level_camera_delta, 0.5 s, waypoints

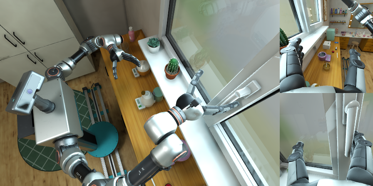R 225 489 226, 84 -2 55, 55 6 -83, 126, tips 0 -76 145, 23 74 146, 0 74 147, -23 75 146. L -116 737 478, 53 8 -84, -84 9 -53, 126, tips 0 76 145, 23 -74 147, 0 -74 147, -23 -74 147. Base. Camera 1322, -5 91 41, 100 6 0

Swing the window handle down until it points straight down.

R519502465500498500493t500500500i500499500m500489504r500463507 L499502512499500500500 B500501502
